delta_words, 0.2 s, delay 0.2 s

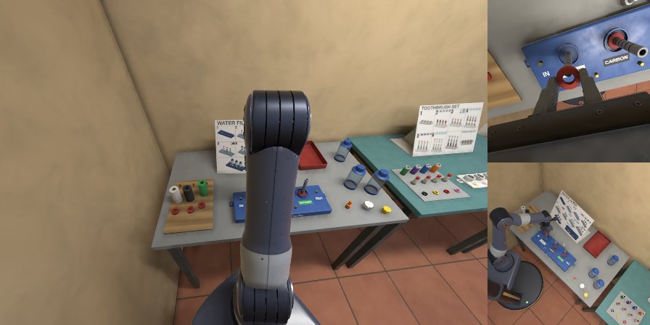R 60 566 524, 0 100 0, 99 0 11, 34. Base. Camera 731, 0 67 74, 100 0 0

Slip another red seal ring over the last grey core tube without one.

R down 16 near 1 close 34 B500500500
